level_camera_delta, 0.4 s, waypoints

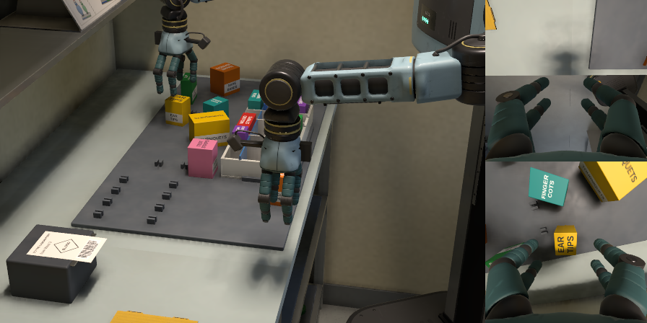R -158 695 1823, 0 100 0, -42 0 -91, 80, tips 19 -48 131, 19 48 131, -19 48 131, -19 -47 131. L 67 675 1185, 0 100 0, 22 0 98, 49, tips 19 33 131, 19 -32 131, -19 -32 131, -19 32 131. Base. Camera 810, 0 45 89, 100 0 0

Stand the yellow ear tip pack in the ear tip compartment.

R501513500500500500486t500509500i500491500m500491500r500509500 L500500500499501500499t500500500i500501500m500500500r500499500 B500499500
